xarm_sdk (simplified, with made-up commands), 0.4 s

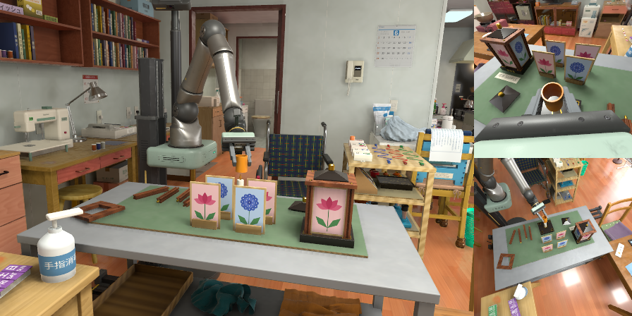R 407 -441 146, 33 -78 -54, -92 -39 0, 37. Base. Camera 660 -1552 395, -23 95 -20, 97 24 2
arm.set_servo_cartesian([406.5, -441.0, 146.4, -179.9, -57.2, -67.3])
arm.set_gripper_position(289)
base.move(0.0, 0.0, 0.0)

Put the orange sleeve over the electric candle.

arm.set_servo_cartesian([404.6, -442.0, 132.5, -179.8, -57.2, -67.4])
arm.set_gripper_position(263)
base.move(0.1, 0.0, 0.0)
